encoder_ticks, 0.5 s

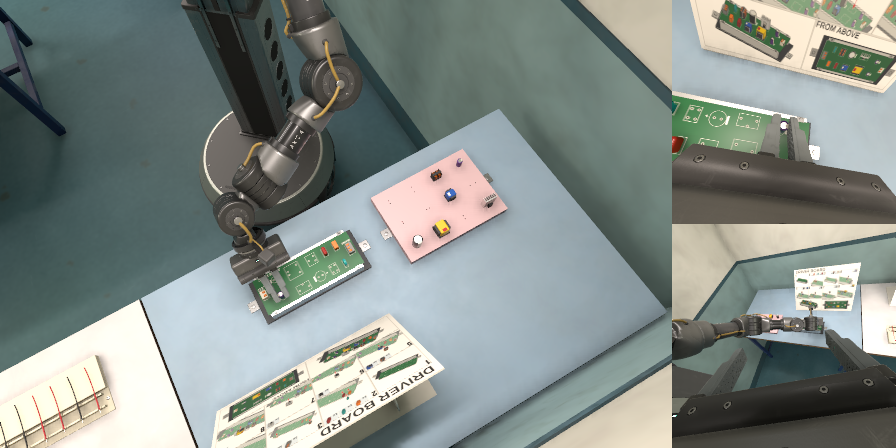R joints 154 18 -122 144 -5 -17 -26, 334 47 613, 28 78 -56, 92 -39 -9, 110. L joints 31 29 -52 71 3 -69 -95, 629 389 71, 49 47 -74, 69 -73 0, 11. Torso joints 921. Camera 787 626 1037, -33 -16 -93, -26 96 -7
3804,2247,662,3685,1988,1860,1748,110,2399,2380,1452,2860,2087,1267,971,11,921

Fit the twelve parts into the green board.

3804,2247,662,3684,1988,1860,1748,110,2398,2378,1446,2852,2090,1275,974,0,921
